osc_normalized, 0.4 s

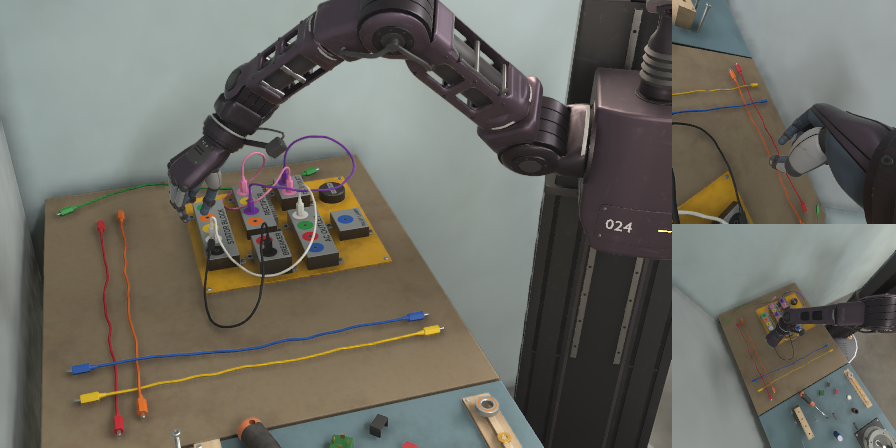R 216 -636 168, -11 -17 -98, 80 -61 2, 9, tips 12 24 104, 13 54 105, 5 37 62, -8 34 55, -18 33 50. Base. Camera 1180 -175 829, -81 -21 -55, -24 97 -1

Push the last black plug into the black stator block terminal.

[-0.142, -0.049, -0.035, -0.184, 0.179, -0.354, 0.78, 0.000, 0.000, 0.000, 0.000, 0.000, 0.000, 0.000, 0.000, 0.000, 0.000, 0.000, 0.000, 0.000, 0.000, 0.000, 0.000, 0.000, 0.000]
